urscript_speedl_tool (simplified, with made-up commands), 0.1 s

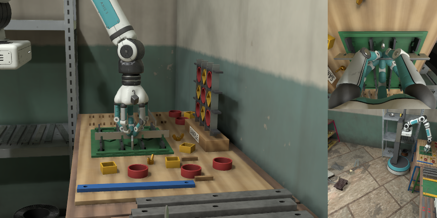R -96 341 1233, 1 100 -3, -72 3 69, 5, tips 0 -14 145, 12 -5 145, 6 10 144, -3 4 141, -12 -3 144. Base. Camera 414, 0 21 98, 100 -1 0

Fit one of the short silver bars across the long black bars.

speedl(in_tool([0.008, 0.013, 0.030, 0.05, 0.12, -0.09]), a=5)
rq_move(255)
set_thumb([0.000, 0.000, 0.000])
set_index([0.000, 0.000, 0.000])
set_middle([0.000, 0.000, 0.000])
set_ring([0.000, 0.000, 0.000])
set_little([0.000, 0.000, 0.000])
set_base([0.000, 0.000, 0.00])
